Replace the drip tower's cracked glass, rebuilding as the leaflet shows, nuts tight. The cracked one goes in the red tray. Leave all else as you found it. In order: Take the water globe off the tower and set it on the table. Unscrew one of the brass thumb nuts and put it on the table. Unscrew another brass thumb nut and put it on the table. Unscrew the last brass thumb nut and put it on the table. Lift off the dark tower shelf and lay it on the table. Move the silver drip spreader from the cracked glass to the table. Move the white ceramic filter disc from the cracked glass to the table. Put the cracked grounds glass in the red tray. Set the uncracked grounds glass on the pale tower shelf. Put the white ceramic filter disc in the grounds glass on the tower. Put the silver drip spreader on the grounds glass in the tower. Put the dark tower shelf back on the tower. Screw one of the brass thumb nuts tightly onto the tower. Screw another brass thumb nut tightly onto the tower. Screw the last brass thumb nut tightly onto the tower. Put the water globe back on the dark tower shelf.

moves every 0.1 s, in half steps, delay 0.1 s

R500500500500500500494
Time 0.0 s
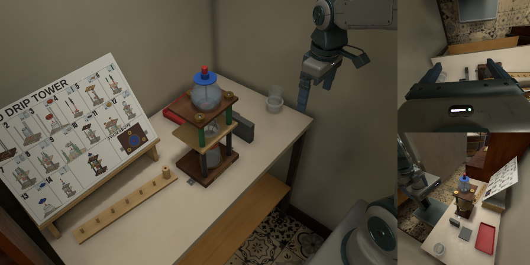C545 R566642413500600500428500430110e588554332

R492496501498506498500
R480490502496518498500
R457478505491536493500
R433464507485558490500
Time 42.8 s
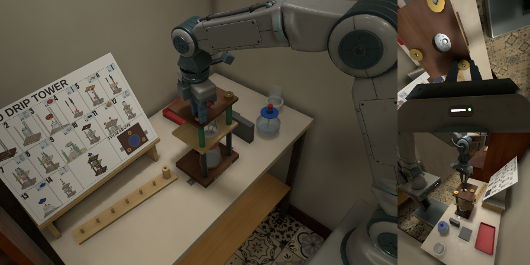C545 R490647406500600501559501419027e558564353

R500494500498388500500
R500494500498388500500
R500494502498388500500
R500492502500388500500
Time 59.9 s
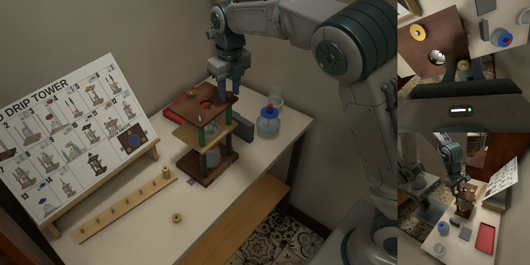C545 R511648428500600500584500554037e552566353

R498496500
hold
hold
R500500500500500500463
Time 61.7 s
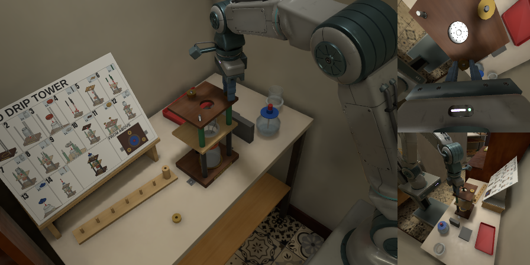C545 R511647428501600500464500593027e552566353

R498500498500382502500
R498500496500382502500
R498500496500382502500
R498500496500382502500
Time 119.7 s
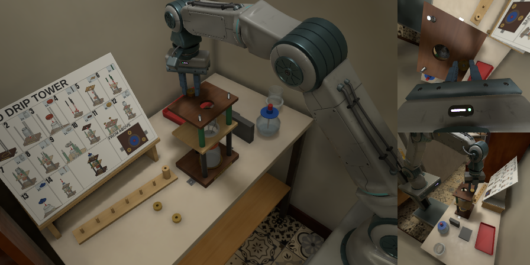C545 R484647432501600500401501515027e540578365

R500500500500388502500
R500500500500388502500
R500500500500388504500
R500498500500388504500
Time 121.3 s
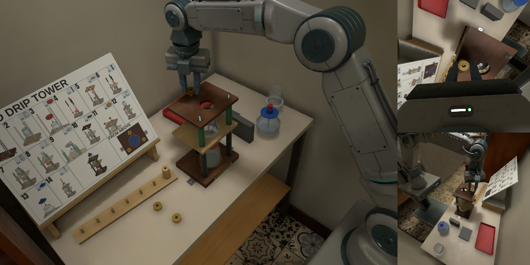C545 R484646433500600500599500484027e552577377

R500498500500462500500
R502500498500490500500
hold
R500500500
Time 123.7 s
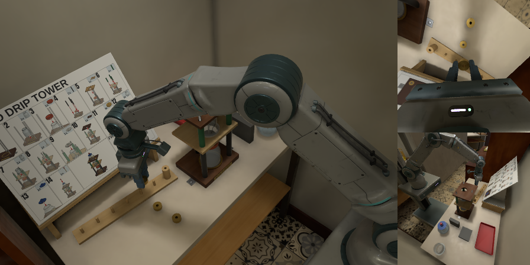C545 R447686381500600500474500403027e522588353

R463592452500564500500
R478592467500542500500
R490578485500522502500
R496558496
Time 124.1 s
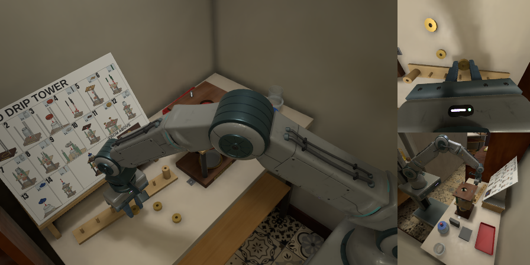C545 R440705371501600500435501424027e511599346

R498538500
R500526500
R500514500
hold
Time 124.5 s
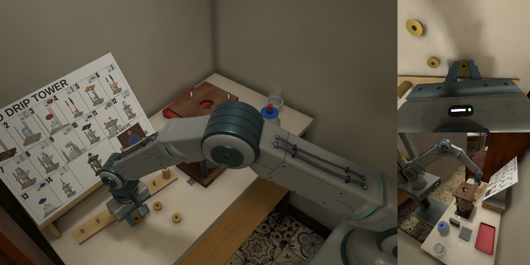C545 R439714370500600500432500427027e508604347

hold
R500502500500500500514
hold
hold
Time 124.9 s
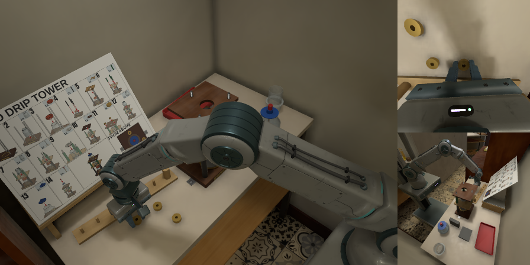C545 R439715370500600500432500427029e508605347

hold
hold
hold
R502486500
R502468502500502500500
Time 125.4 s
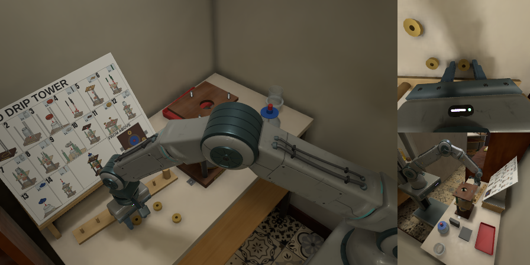C545 R439715370500600500432500427041e508605347

R507440509500508500500
R514418518500516500500
R527404531500528498500
R534402542498540498500
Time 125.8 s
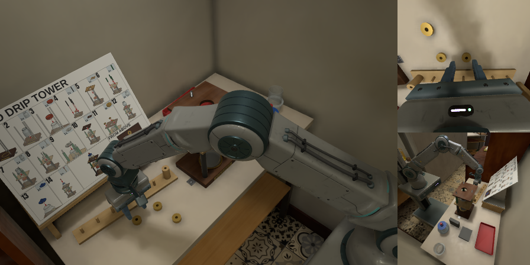C545 R441702372499600500426500432041e512598346

R537404548498544500500
R539404549500546500536
R539404549500544498500
R537404546500544498500
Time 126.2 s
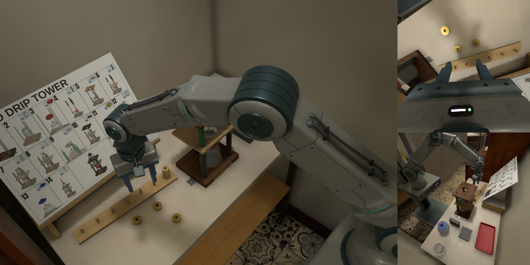C545 R449682382500600500409500459073e520587347

R537404548500544500500
R537404546500546500500e531470495
R539404549500546498500
R537406548500546498500
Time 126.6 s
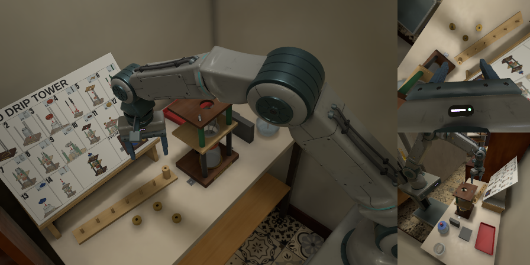C545 R456662392500600500401500490077e528580346

R542410555500546500500
R547418562500548500500
R554432571500548500500
R560446577500550498500
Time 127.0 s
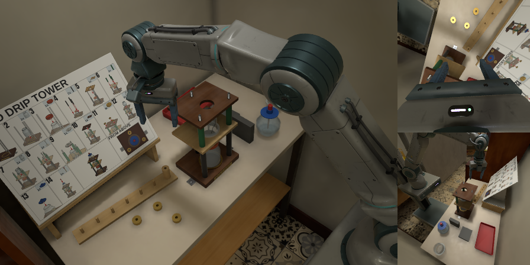C545 R465645403500600500403500523077e533576348

R565464584500550498500
R567482588500548500500
R565494584500544500500
R562498577500538500500
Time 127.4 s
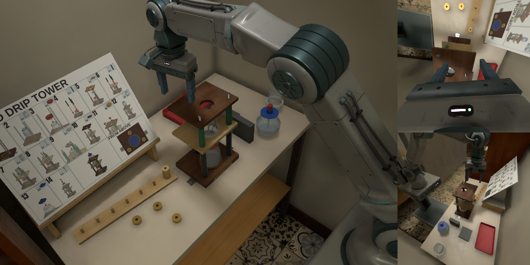C545 R478638421500600500416500555077e537575354

R546500557500528500500
R528502537500518500500
R512500517
hold
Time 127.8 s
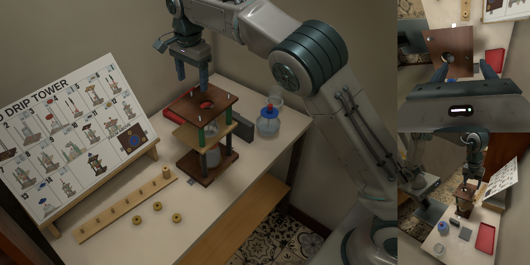C545 R486638431500600500428500569077e538576360

R502500500500500500500
R500500500
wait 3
R500510498
R500522498
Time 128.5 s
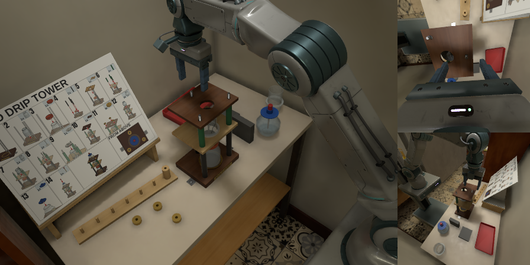C545 R486638432500600500428500569077e538577360

R498538498
R496548498
R496544496
R498532498
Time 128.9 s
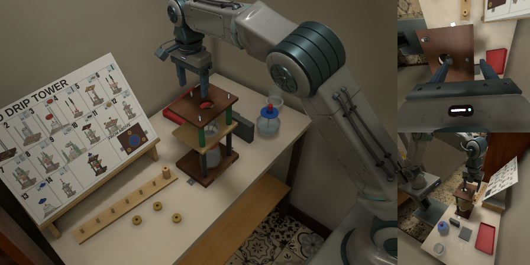C545 R486645431500600500428500569077e537577360

R500522498
R500518500
R500512500
hold
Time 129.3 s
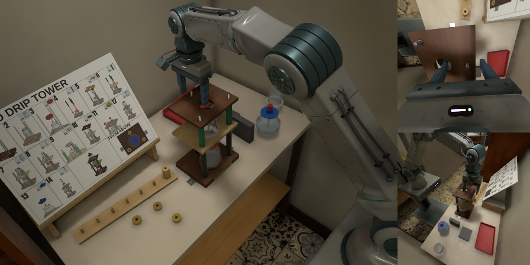C545 R486650431500600500428500569077e536578360

hold
hold
R500498500500500500460
R500498500500500500460
R500500500500500500460
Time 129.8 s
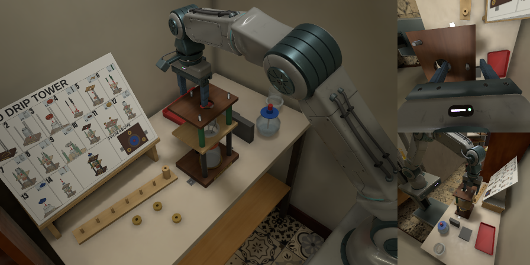C545 R486651431500600500428500569062e536578360

R500500500500500500490
R500500500500500500490
R500500500500500500490
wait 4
R500490500
R502478500
R502468500
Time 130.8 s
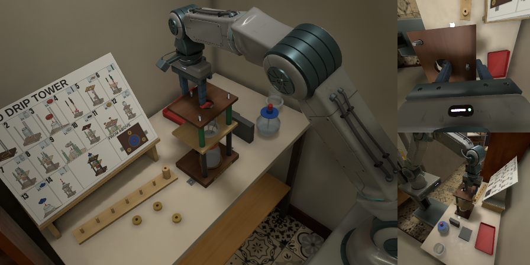C545 R486651431500600500428500569059e536578360

R502466500
R500460500
R497456494
R483458468
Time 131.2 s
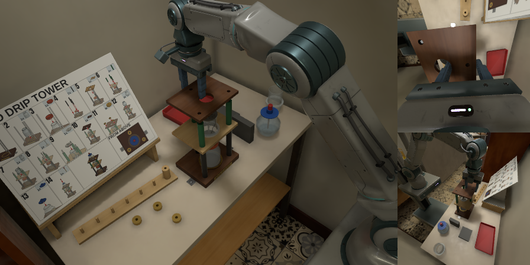C545 R486645431500600500428500569059e538577360

R467468438
R451476412
R445482401
R443492397
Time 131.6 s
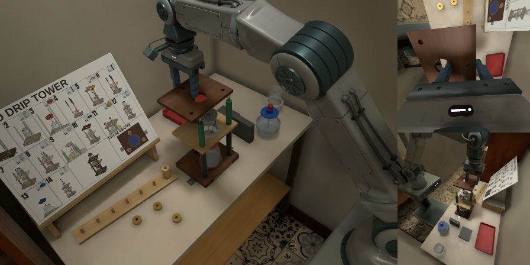C545 R480637420500600500428500569059e538574353

R443502397500498498500
R445522399e483498450
R446540403
R451562412
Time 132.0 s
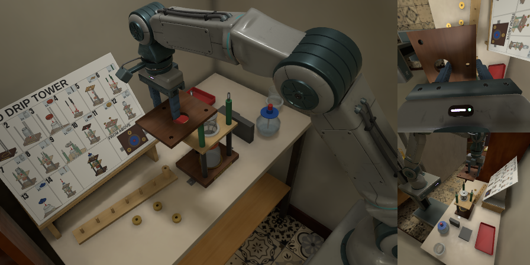C545 R470636402500600500427500568059e537572343

R456576423
R461588431
R465594436
R467594438
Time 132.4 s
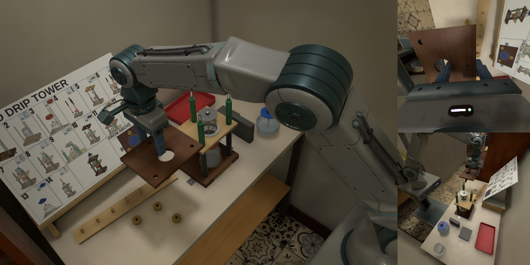C545 R459652383501600500427500568059e532574336

R466594440
R464596440
R467596438
R467596438
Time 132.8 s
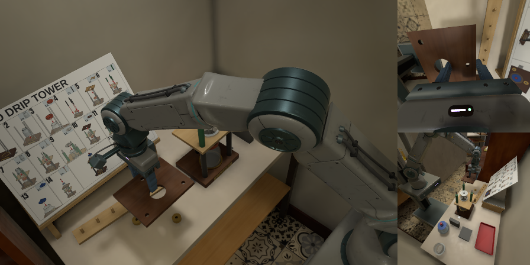C545 R453672370500600500427500568059e525580331

R467594438
R466596440
R468596444
R477596457
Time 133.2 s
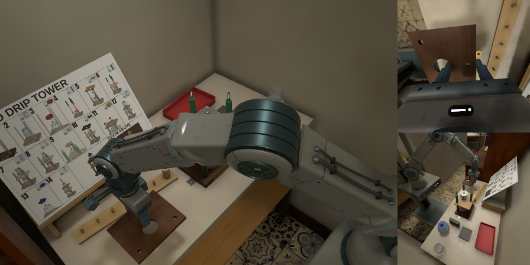C545 R446692357500600500427500568059e516589327

R485590474
R495574489
R498554498
R500534500
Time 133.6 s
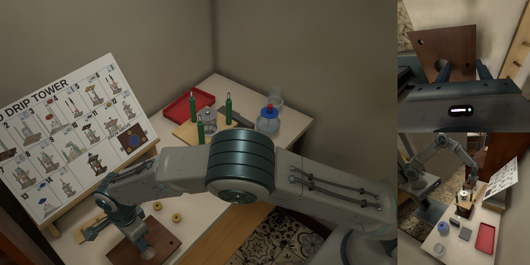C545 R442710351500600500427500568059e509599325

R500520502
R500510500
R502504500
hold
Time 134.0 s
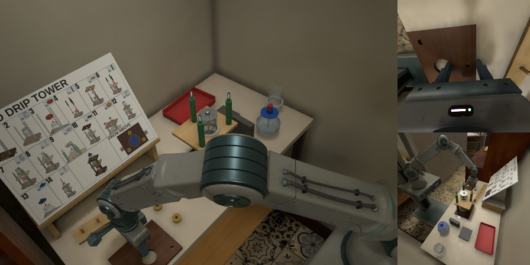C545 R442715351500600500427500568059e507602325

hold
R502504500500500498517
hold
hold
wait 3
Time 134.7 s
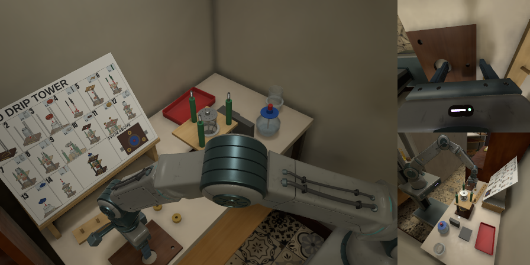C545 R442716351500600500427500568076e507602325

hold
hold
R500486500
R502466502
R509436511500492500500
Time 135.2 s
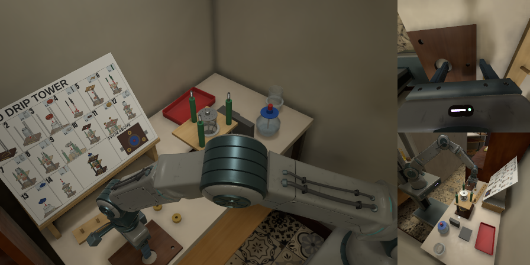C545 R442715351500600500427500568076e507602325

R517416524500482500500
R530404540500470502500
R537402548500462502500
R542404555500458500500
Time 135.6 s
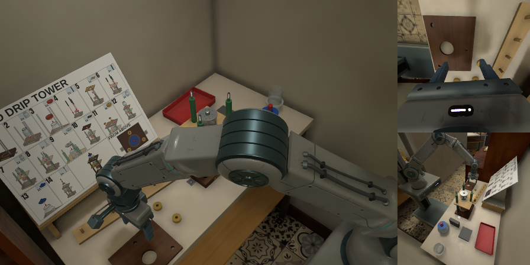C545 R446697357500600500417499556076e514592327

R542404555500458498460
R542404555500458500460
R542404555500458500460
R544404557500458500485
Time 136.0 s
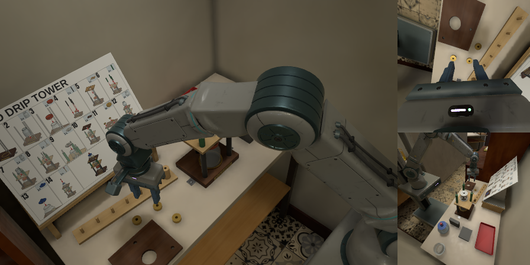C545 R455677368499600500404499530036e525579334

R542406555500458500500
R542404555500456500500
R542406557500456498500
R545412563500456500500
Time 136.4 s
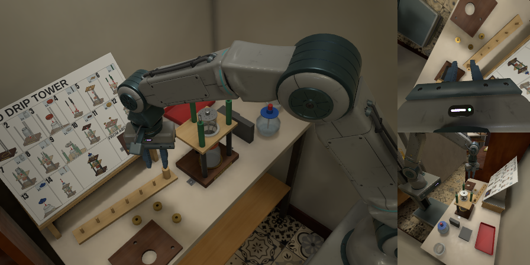C545 R463658379499600500400499499031e536571339

R551420568500454500500
R558432575500454500500
R561448581500454500500
R567466588500454500500
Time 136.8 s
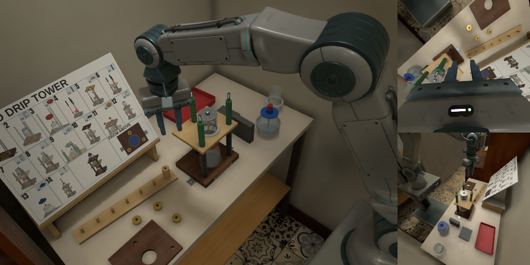C545 R474642394500600500405500468031e545567344

R570480592500454500500
R570492594500456500500
R566500592500458500500
R558514577500464500500
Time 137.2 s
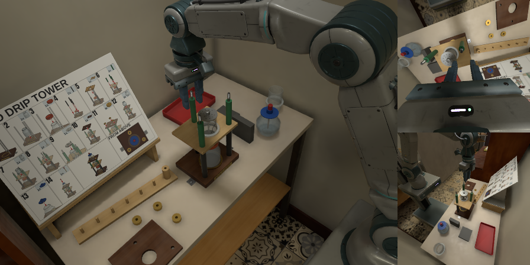C545 R488639413499600500420499440031e551566351

R544528557500472500500
R523538531
R507536511
R500522500502500500500
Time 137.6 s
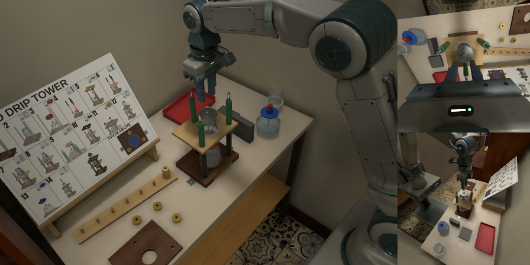C545 R495644423500600499431499428031e553567358

hold
hold
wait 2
R500514500
R500528498500500498500
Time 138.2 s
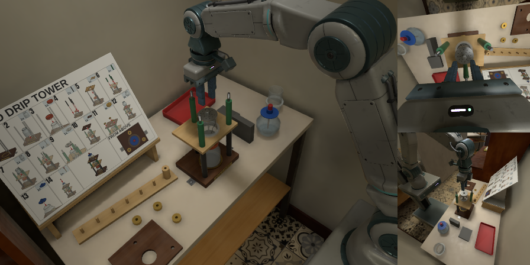C545 R495646423499600500431500428031e552567358

R500542498e486508500
R498546496
R498540498
R500528498
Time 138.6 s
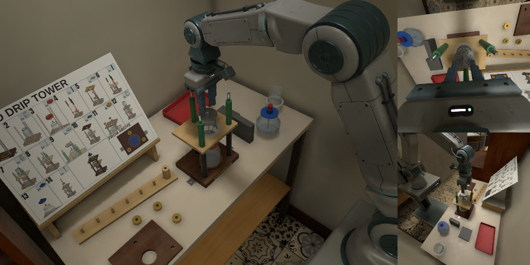C545 R495654422500600500431500428031e550569358

R502514500
hold
hold
hold
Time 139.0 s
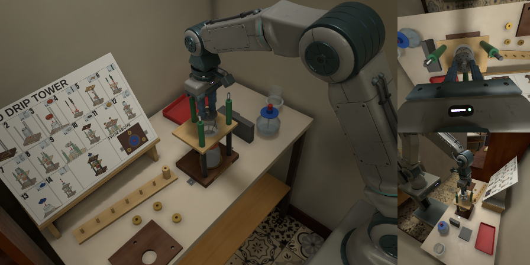C545 R495657422500600500431500428031e549569358

R500500500500498500470
hold
R500500500500500500500
hold
hold
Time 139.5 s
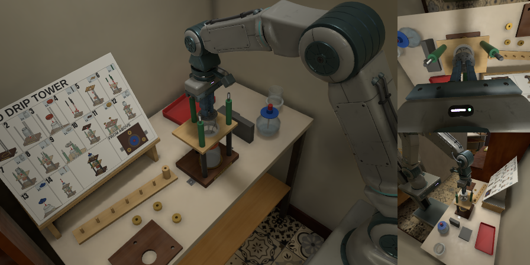C545 R495657422500600500431500427012e549569358

hold
R500490500
R500476500
R500452500
R500430498
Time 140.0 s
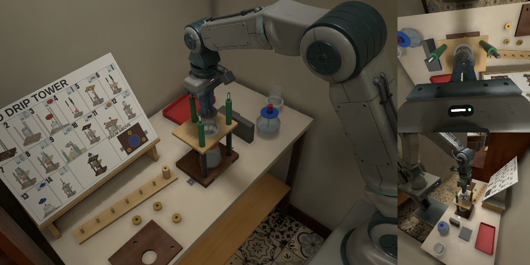C545 R495655422500600500431500427011e550569358

R493410491
R483404476
R461418451
R446444429
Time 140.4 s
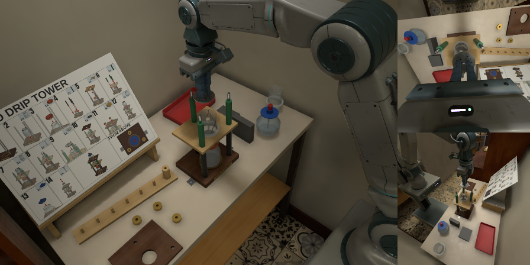C545 R493637419500600500431500428011e553566355

R435472418
R436496420
R445536431
R454572445
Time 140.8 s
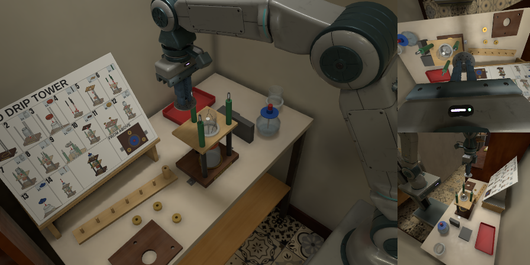C545 R480632403500600501431501428011e551566349

R466598458
R477606471
R484612480
R486612482
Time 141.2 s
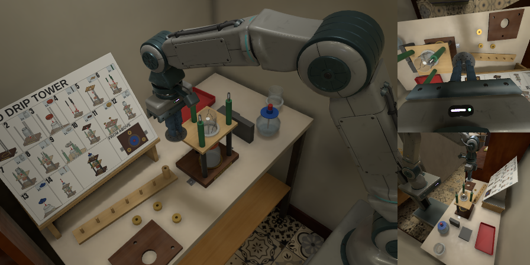C545 R474652395500600500431500428011e546568348

R486612482500498500500
R486610482
R486610484
R488612485e451538507
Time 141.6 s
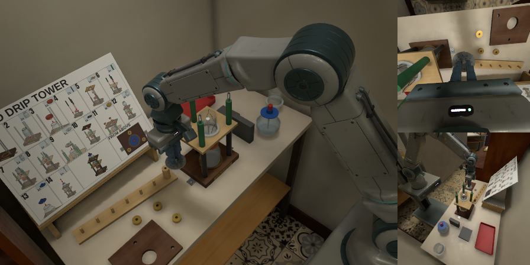C545 R471675392501600500432501427011e538573350

R488612485
R490610485
R491600489
R495590493
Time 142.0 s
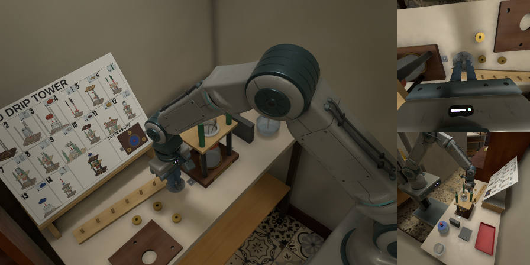C545 R469698388501600500432501427011e528581352

R498570498
R500550500
R500530502
R500520500
